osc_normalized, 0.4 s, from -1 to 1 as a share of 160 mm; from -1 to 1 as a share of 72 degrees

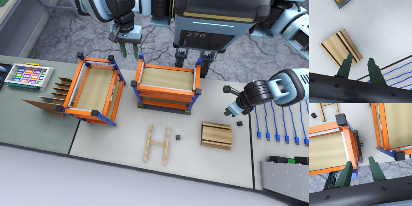R 340 -331 330, 21 0 -98, 7 -100 2, 39. L 461 165 166, 0 0 -100, -74 67 -1, 37. Base. Camera 717 -124 834, -33 -11 -94, -19 98 -5

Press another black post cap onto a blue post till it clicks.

[0.000, 0.000, 0.000, 0.000, 0.000, 0.000, 0.29, 0.047, 0.543, -0.467, 0.002, 0.000, -0.290, 0.33, 0.000, 0.000, 0.000]
